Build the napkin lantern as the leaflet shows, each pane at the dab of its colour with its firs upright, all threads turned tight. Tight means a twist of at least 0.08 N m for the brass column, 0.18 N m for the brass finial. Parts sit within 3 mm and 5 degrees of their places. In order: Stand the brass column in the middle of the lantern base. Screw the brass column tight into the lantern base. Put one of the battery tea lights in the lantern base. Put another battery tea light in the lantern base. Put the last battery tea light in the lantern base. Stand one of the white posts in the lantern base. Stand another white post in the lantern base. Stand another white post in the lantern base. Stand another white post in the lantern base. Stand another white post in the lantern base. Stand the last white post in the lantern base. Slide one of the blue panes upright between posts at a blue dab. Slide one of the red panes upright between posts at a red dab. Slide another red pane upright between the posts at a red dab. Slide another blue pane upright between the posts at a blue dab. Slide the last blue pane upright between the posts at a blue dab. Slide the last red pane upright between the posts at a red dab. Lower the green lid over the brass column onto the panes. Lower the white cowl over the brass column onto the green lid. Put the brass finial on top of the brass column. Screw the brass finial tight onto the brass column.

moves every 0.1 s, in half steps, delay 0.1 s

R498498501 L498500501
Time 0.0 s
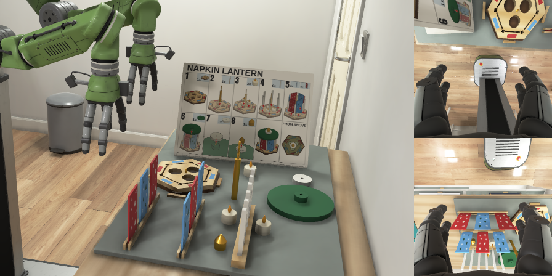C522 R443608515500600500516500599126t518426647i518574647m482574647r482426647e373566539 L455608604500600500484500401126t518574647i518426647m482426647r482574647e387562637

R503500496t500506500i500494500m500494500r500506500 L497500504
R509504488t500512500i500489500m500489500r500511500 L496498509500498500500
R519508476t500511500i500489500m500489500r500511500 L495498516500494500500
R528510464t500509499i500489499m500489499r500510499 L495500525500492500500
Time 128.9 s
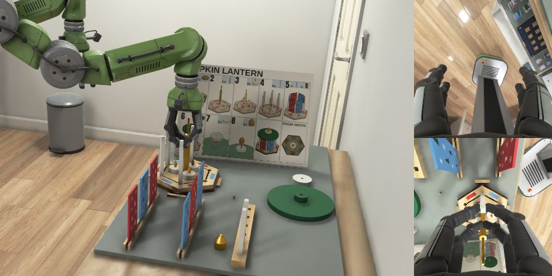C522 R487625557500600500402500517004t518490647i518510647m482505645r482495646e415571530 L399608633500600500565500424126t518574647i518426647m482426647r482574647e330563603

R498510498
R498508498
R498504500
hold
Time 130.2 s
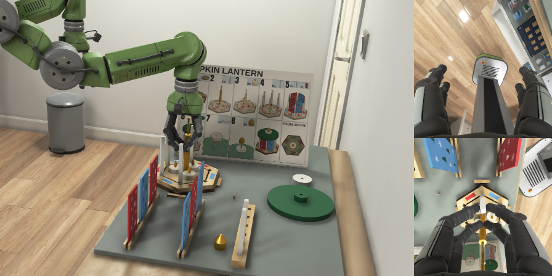C522 R487627557500600500402500517010t518487647i518513648m482509646r482492646e415572530 L399608633500600500565500424126t518574647i518426647m482426647r482574647e330563603

Rt500495499i500505499m500509500r500491500
R498498500
Rr500497500
R498494500m500501501
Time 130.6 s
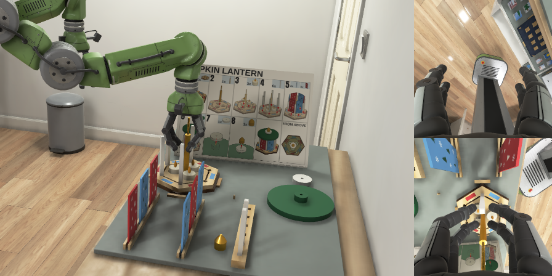C522 R487627557500600500402500517021t518481646i518519647m482517646r482483646e415572530 L399608633500600500565500424126t518574647i518426647m482426647r482574647e330563603

R498490500
R496480501
R496470499
R505464485
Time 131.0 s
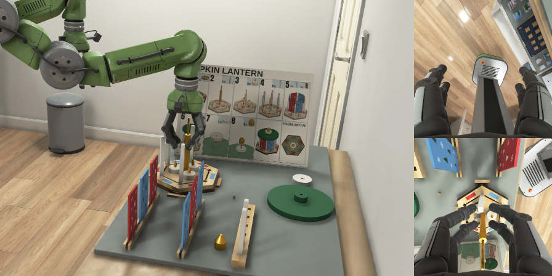C522 R487624557500600500402500517021t518481646i518519647m482518647r482482646e415571530 L399608633500600500565500424126t518574647i518426647m482426647r482574647e330563603

R517462469
R530466450500498500500
R543472435
R555478423500496500500
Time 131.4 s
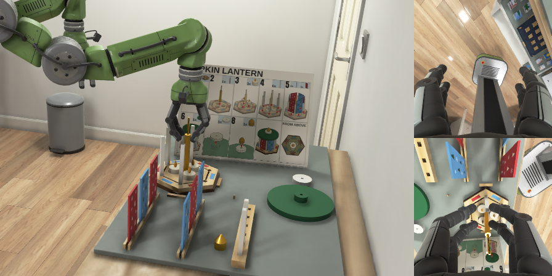C522 R492617549500600500401500516021t518481646i518519647m482518647r482482646e420567528 L399608633500600500565500424126t518574647i518426647m482426647r482574647e330563603

R562484414
R567490407498496500500
R568494405498496498500
R566498403500496498500
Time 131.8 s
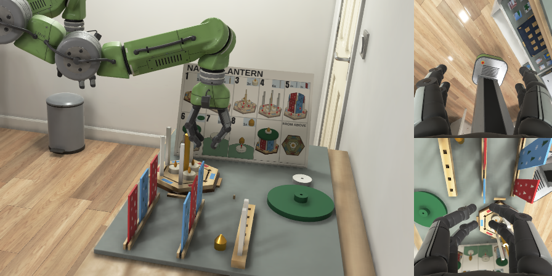C522 R506614530499600500401499514021t518481646i518519647m482518647r482482646e432561523 L399608632500600500565500424126t518574647i518426647m482426647r482574647e330563603

R562502404
R557504407
R551508410
R542512415
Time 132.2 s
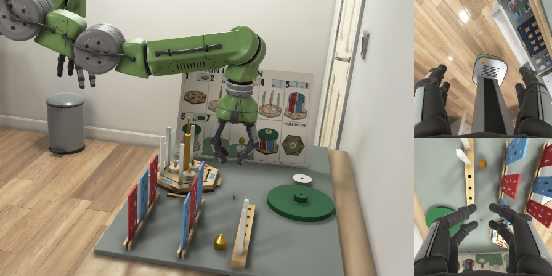C522 R520615509499600501401499512021t518481646i518519647m482518647r482482646e445554514 L399608632500600500565500424126t518574647i518426647m482426647r482574647e330563603

R531516425498502498500
R517522438498504498500
R505526448499506496500
R493528463499506496500
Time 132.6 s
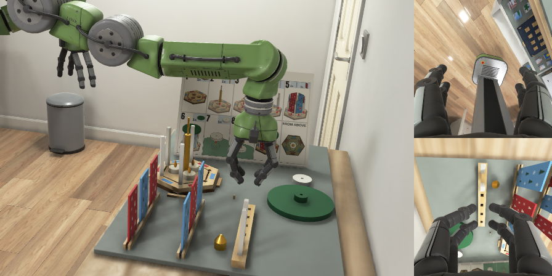C522 R526620494499600500401499514021t518481646i518519647m482518647r482482646e451550507 L399608632500600500565500424126t518574647i518426647m482426647r482574647e330563603

R488528476500506498500
R488524490
R494516499
R498506502498502498500
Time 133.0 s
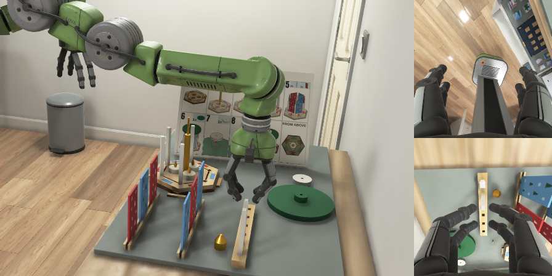C522 R525625489500600501402500518021t518481646i518519647m482518647r482482646e450552505 L399608632500600500565500424126t518574647i518426647m482426647r482574647e330563603

hold
R496498503500500500500
hold
R496498501t500501501i500498500m500497500r500501501
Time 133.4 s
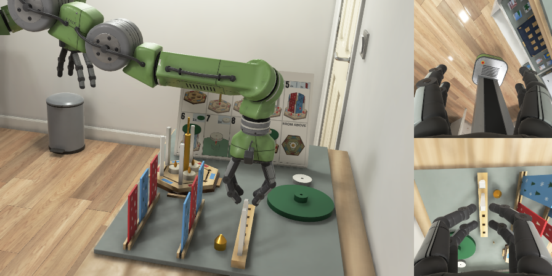C522 R525626489500600500402500518021t518481646i518519647m482518647r482482646e450552506 L399608632500600500565500424126t518574647i518426647m482426647r482574647e330563603

R498504500t500504501i500495500m500494500r500504501
R498512502i500495500r500505500
R496510503t500506500i500495500m500494500r500506500
R496502503t500506500i500495500m500494500r500506500
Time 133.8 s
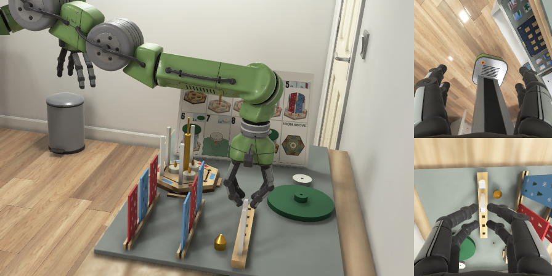C522 R525628489500600500402500518012t518486647i518514647m482512647r482486647e450552506 L399608632500600500565500424126t518574647i518426647m482426647r482574647e330563603

Rt500506500i500495500m500494500r500506500
Rt500506500i500495500m500494500r500506500
Rt500501499i500500499r500506499
Rt500508496i500489495m500491495r500509495
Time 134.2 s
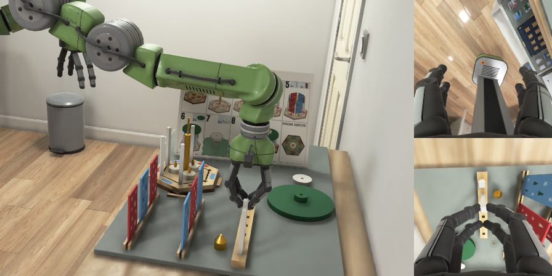C522 R525628489500600500402500518007t518490648i518513648m482507647r482492647e450552506 L399608632500600500565500424126t518574647i518426647m482426647r482574647e330563603

Rt500514492i500479489m500482489r500517490
R498496500t500519490i500472485m500475484r500524485
R498484500m500477486
R498470498r500523487
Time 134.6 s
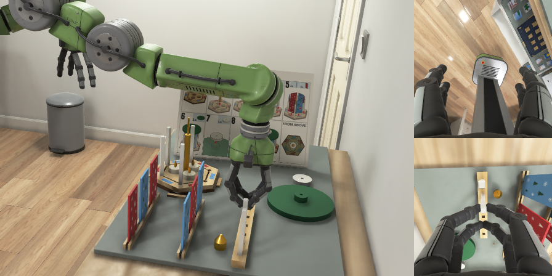C522 R525627489500600500402500518004t518491646i518511646m482504645r482494645e450552506 L399608632500600500565500424126t518574647i518426647m482426647r482574647e330563603

R496452503
R494440509
R489446530500494500500
R485460553500490502500
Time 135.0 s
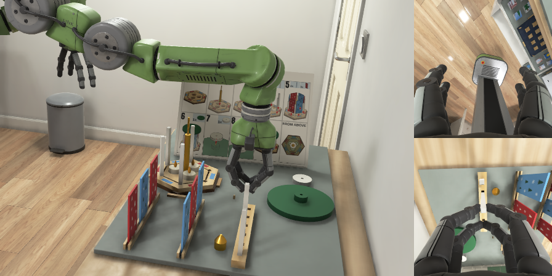C522 R524617492501600500401501517004t518491646i518511646m482504645r482494645e448552507 L399608632500600500565500424126t518574647i518426647m482426647r482574647e330563603

R481474576500486502500
R480482593500484500500
R474490606500482500500
R474496614500482500500
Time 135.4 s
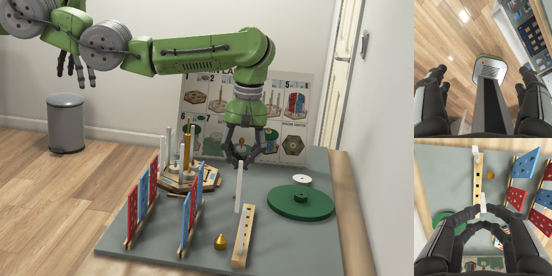C522 R520613511500600500400500505004t518491646i518511646m482504645r482494645e443555516 L399608632500600500565500424126t518574647i518426647m482426647r482574647e330563603

R471502621500480502500
R469506625502480502500
R470508627502480500500
R472510627500480500500
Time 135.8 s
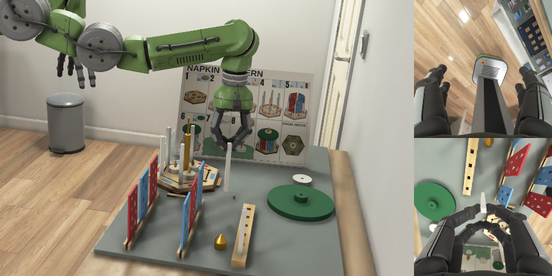C522 R515614534500600500400500492004t518491646i518511646m482504645r482494645e439558524 L399608632500600500565500424126t518574647i518426647m482426647r482574647e330563603

R471512625500478500500
R473512621502480500500
R473512610502482500500
R475510602502484500500
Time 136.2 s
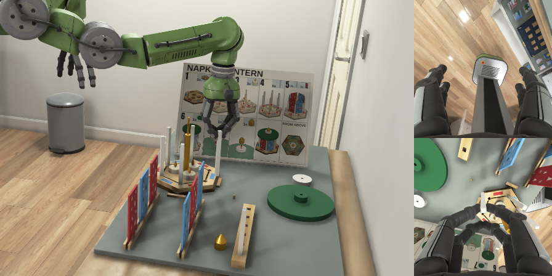C522 R510617561500600499403500477004t518491646i518511646m482504645r482494645e436559536 L399608633500600500565500424126t518574647i518426647m482426647r482574647e330563603

R479510587502486500500
R484508570502488500500
R488504545
R492500522500496500500
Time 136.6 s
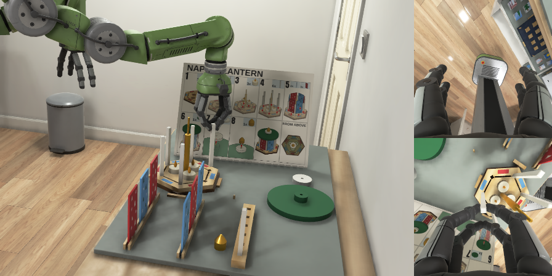C522 R505619580500600500405500468004t518491646i518511646m482504645r482494645e436558545 L399608633500600500565500424126t518574647i518426647m482426647r482574647e330563603

R497502507
R498506500
R498506498502500500500
R498504498
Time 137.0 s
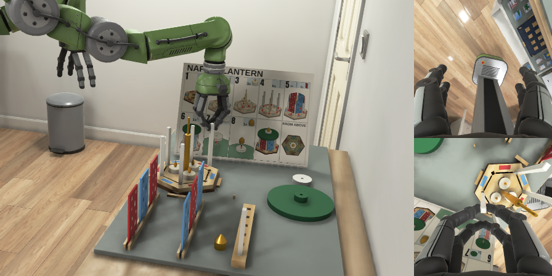C522 R505620581500600500406500466004t518491646i518511646m482504645r482494645e436558546 L399608633500600500565500424126t518574647i518426647m482426647r482574647e330563603

R500504500
hold
R498502498
hold
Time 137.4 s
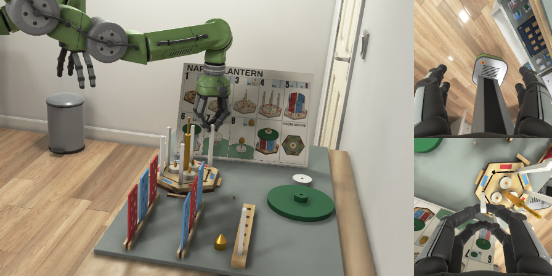C522 R506621581500600500406500466004t518491646i518511646m482504645r482494645e436558546 L399608633500600500565500424126t518574647i518426647m482426647r482574647e330563603

hold
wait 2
R498500498
R498504498
R500508498500498500500
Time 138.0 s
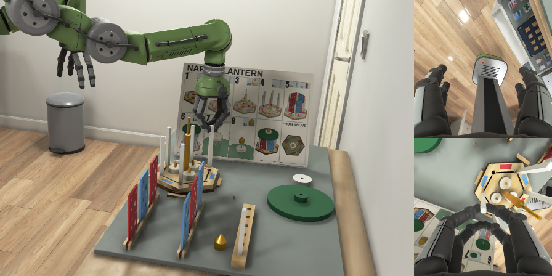C522 R505622581500600500406500466004t518491646i518511646m482504645r482494645e436559545 L399608633500600500565500424126t518574647i518426647m482426647r482574647e330563603

R500510498
R498510498
R498510498
R498510498
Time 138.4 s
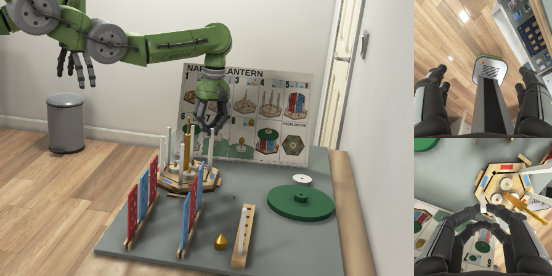C522 R505624580500600500406500466004t518491646i518511646m482504645r482494645e436559545 L399608633500600500565500424126t518574647i518426647m482426647r482574647e330563603

R498510498
R498510498
R498506500
R498502500
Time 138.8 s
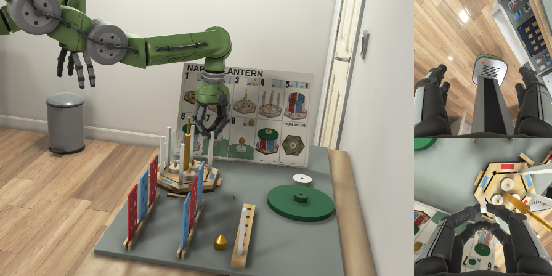C522 R505627580500600500406500466004t518491646i518511646m482504645r482494645e437559545 L399608633500600500565500424126t518574647i518426647m482426647r482574647e330563603

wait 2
Rt500510496i500484494m500487494r500513494
Rt500501500i500498500m500499500r500501500
Rt500499500i500501500m500501500r500499500
Rt500499500i500501500m500501500r500499500
Rt500498499i500502499m500501499r500499499
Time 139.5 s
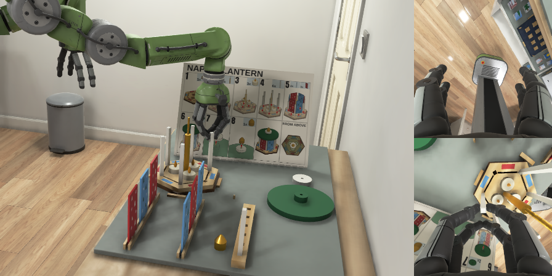C522 R505627580500600500406500466007t518489647i518513647m482506646r482492646e436560545 L399608633500600500565500424126t518574647i518426647m482426647r482574647e330563603

Rt500498499i500502499m500502499r500498499
Rt500492500i500508500m500510500r500491500
Rt500494500i500506500m500510501r500491501
Ri500503500m500509501r500492501
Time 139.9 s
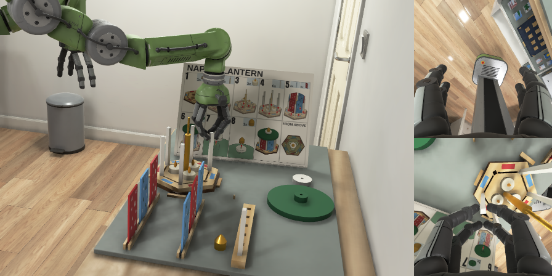C522 R505627580500600500406500466017t518484646i518517646m482512646r482488645e436560545 L399608633500600500565500424126t518574647i518426647m482426647r482574647e330563603

hold
R498496498
R498492500
R500484500
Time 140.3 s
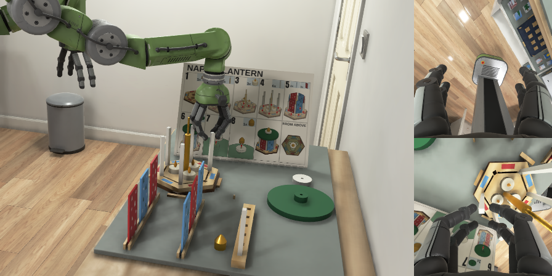C522 R505627580500600500406500466021t518482646i518519646m482518646r482482646e436560545 L399608633500600500565500424126t518574647i518426647m482426647r482574647e330563603

R500470498
R500460488500502500500
R505460469500504500500
R511466447500506500500
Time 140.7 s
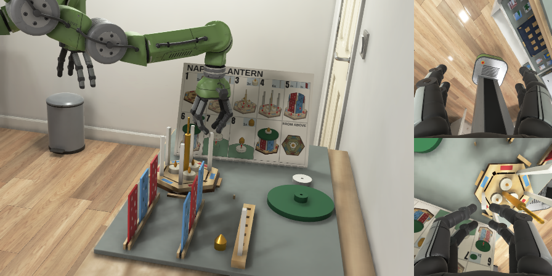C522 R506620579500600500406500466021t518482646i518519646m482518646r482482646e436558544 L399608633500600500565500424126t518574647i518426647m482426647r482574647e330563603

R518474430500508500500
R522482417498508500500
R522486407498510502500
R525490398500512502500
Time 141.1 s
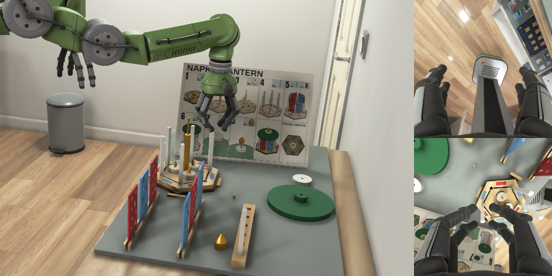C522 R510616563500600500404500472021t518482646i518519646m482518646r482482646e438558537 L399608633500600500565500424126t518574647i518426647m482426647r482574647e330563603

R526494394500512500500
R525498390498512498500
R525498388498512498500
R524500386500512500500
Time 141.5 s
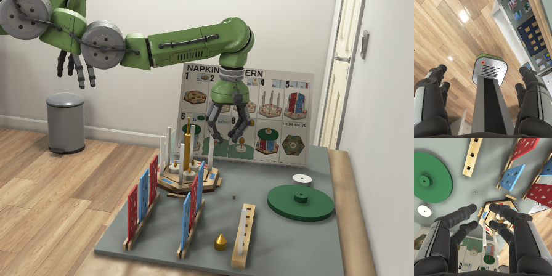C522 R516615540500600500402500481021t518482646i518519646m482518646r482482646e440557527 L399608632500600500565500424126t518574647i518426647m482426647r482574647e330563603

R524502384500514500500e522480453 Le502502502
R520506387498514500500
R519506391498514498500
R516508394500514498500
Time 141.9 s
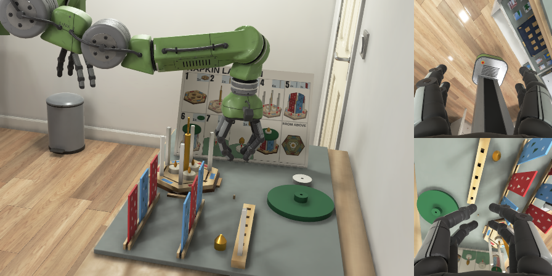C522 R521616515499600500400499491021t518482646i518519646m482518646r482482646e445554516 L399608632500600500565500424126t518574647i518426647m482426647r482574647e330564603

R512508398500514498500
R509510405498516500500
R505514414498516500500
R499516425500516498500
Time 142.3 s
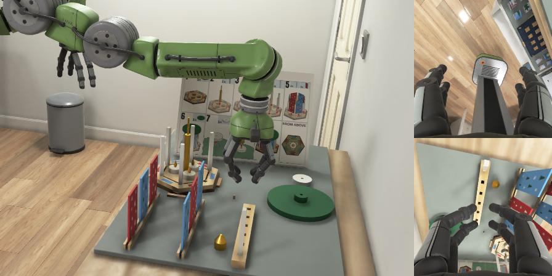C522 R525619493499600500400499502021t518482646i518519646m482518646r482482646e450550506 L399608632500600500565500424126t518574647i518426647m482426647r482574647e330564603

R495518438500516498500
R492518453498516498500
R488520468498514498500
R491520481500510500500
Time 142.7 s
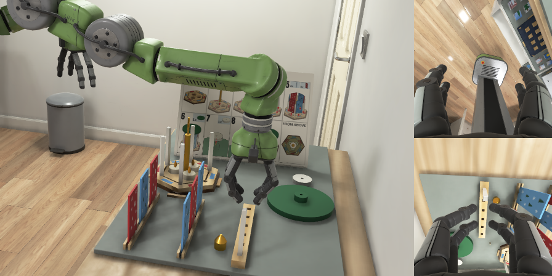C522 R524623481500600500401500514021t518482646i518519646m482518646r482482646e450550501 L399608632500600500565500424126t518574647i518426647m482426647r482574647e330564603

R495514497500506500500
R498506502
hold
hold
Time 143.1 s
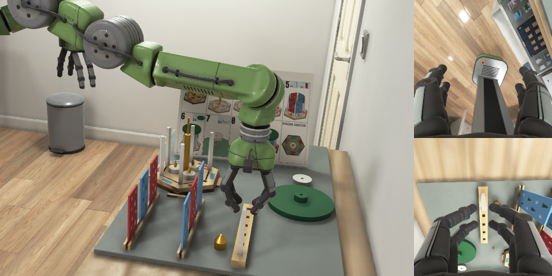C522 R523626479500600500402500518021t518482646i518519646m482518646r482482646e450550501 L399608632500600500565500424126t518574647i518426647m482426647r482574647e330564603

hold
R496498501
hold
R496498503
R496496503
hold
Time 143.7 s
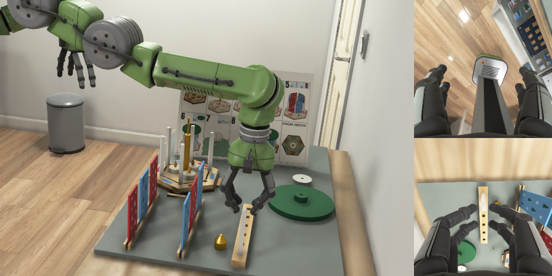C522 R523626479500600500402500518021t518482646i518519646m482518646r482482646e450550501 L399608632500600500565500424126t518574647i518426647m482426647r482574647e330564603

hold
R496498501
R496502501t500504500i500496500m500495500r500504500
R496508501
R494510503t500504500i500496500m500495500r500504500
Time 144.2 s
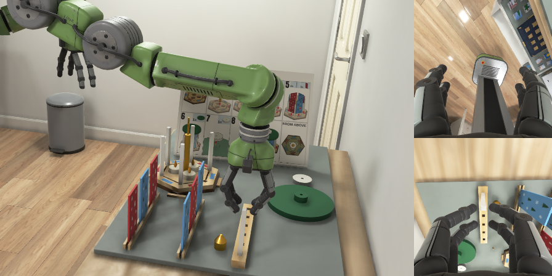C522 R523627479500600500402500518017t518484646i518517646m482516647r482483646e450550501 L399608632500600500565500424126t518574647i518426647m482426647r482574647e330564603

R496506503t500504500i500496500m500495500r500504500
Rt500504500i500496500m500495500r500504500
Rt500504500i500496500m500495500r500504500
Rt500504500i500496500m500495500r500504500
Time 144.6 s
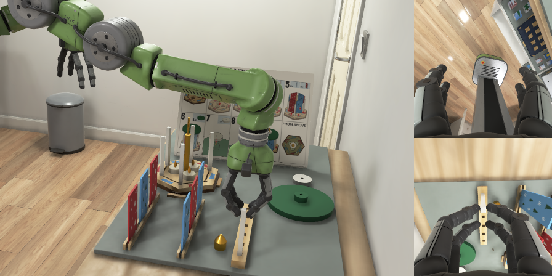C522 R523628480500600500402500518008t518489646i518513646m482510647r482488646e450550501 L399608632500600500565500424126t518574647i518426647m482426647r482574647e330564603

Rt500499500i500501500m500495500r500504500
Rm500496500r500504500
R496498501500502500500r500505500
R496490501t500503499i500495498m500496498r500504498
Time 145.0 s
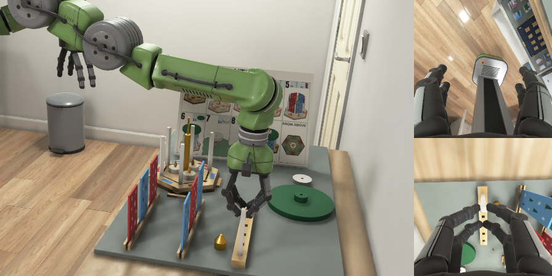C522 R523628480500600500402500518009t518488647i518514647m482506647r482492647e450550501 L399608632500600500565500424126t518574647i518426647m482426647r482574647e330564603

R498476498t500511496i500485494m500486493r500513493
R498460500t500517493i500476489m500477487r500521488
R495446505t500518491i500475487m500475485r500524486
R491444520500504500500i500475487m500475485
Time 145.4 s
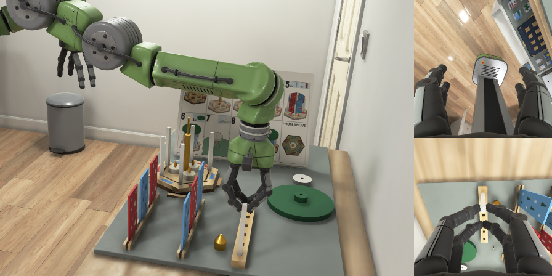C522 R523623480500600500402500519004t518491646i518511646m482504646r482494646e449550501 L399608632500600500565500424126t518574647i518426647m482426647r482574647e330564603

R488454545500510500500
R484468572500514500500
R480480593500518500500
R477490608500520502500
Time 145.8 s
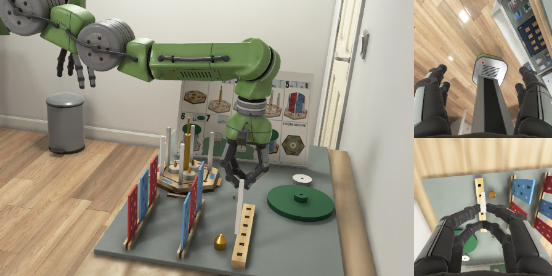C522 R521614491501600500404501527004t518491646i518511646m482504646r482494646e444554509 L399608632500600500565500424126t518574647i518426647m482426647r482574647e330564603

R474498616500522502500
R473502623500522500500
R472506627500522500500
R472510629502522502500
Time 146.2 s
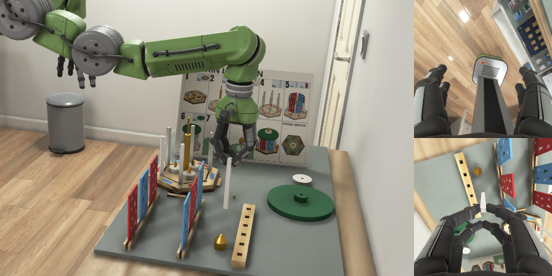C522 R516614517501600499409501542004t518491646i518511646m482504646r482494646e438560520 L399608632500600500565500424126t518574647i518426647m482426647r482574647e330564603

R472512629502522502500
R473512625502522500500
R476512614502520500500
R475512602502518500500
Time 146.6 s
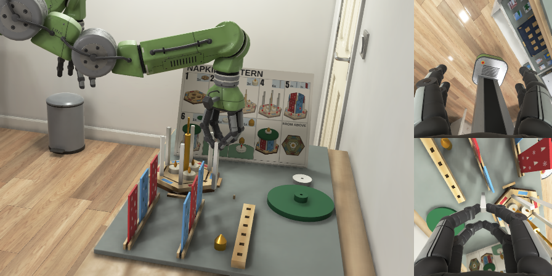C522 R510617544500600499417501556004t518491646i518511646m482504646r482494646e434563530 L399608632500600500565500424126t518574647i518426647m482426647r482574647e330564603

R479510587500516500500
R485508566500512500500
R493504538502506500500
R495502517
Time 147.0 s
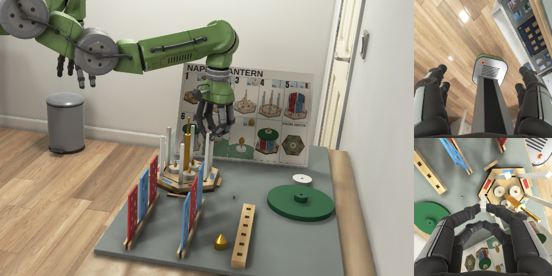C522 R507619561500600499424501565004t518491646i518511646m482504646r482494646e434563536 L399608633500600500565500424126t518574647i518426647m482426647r482574647e330564603

R497504505
R498506498
R498506498
R498504498
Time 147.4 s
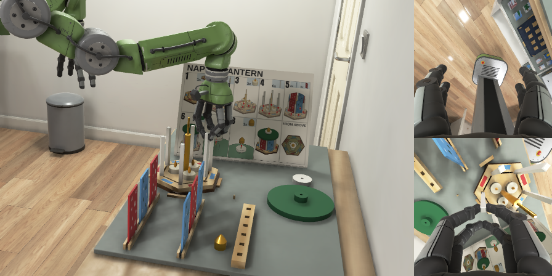C522 R507621562500600500424500565004t518491646i518511646m482504646r482494646e434564537 L399608632500600500565500424126t518574647i518426647m482426647r482574647e330564603

R498502498
R498502498
hold
hold
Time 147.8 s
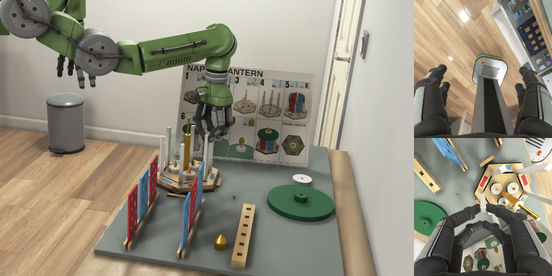C522 R506622562500600500424500565004t518491646i518511646m482504646r482494646e434564537 L399608633500600500565500424126t518574647i518426647m482426647r482574647e330564603

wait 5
R500498500
hold
hold
R498500498
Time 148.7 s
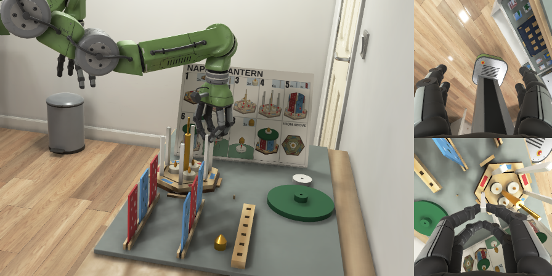C522 R507622562500600500424500565004t518491646i518511646m482504646r482494646e434564537 L399608633500600500565500424126t518574647i518426647m482426647r482574647e330564603

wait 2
R498502498
R500506498500498500500
R500510498
R498510498
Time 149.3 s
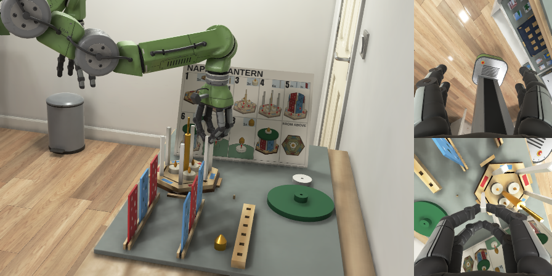C522 R507623562500600500423500564004t518491646i518511646m482504646r482494646e434564536 L399608633500600500565500424126t518574647i518426647m482426647r482574647e330564603

R498510498
R498508498
R498508500
R498510500
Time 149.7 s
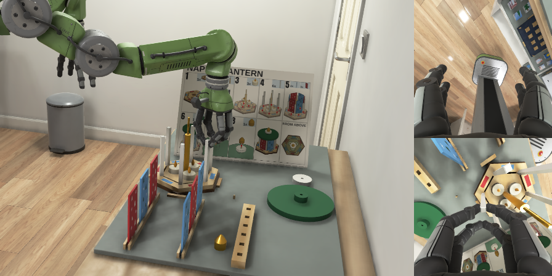C522 R507625562500600500423500564004t518491646i518511646m482504646r482494646e434564536 L399608633500600500565500424126t518574647i518426647m482426647r482574647e330564603

R498508500
hold
hold
Rt500513494i500481492m500481490r500518491
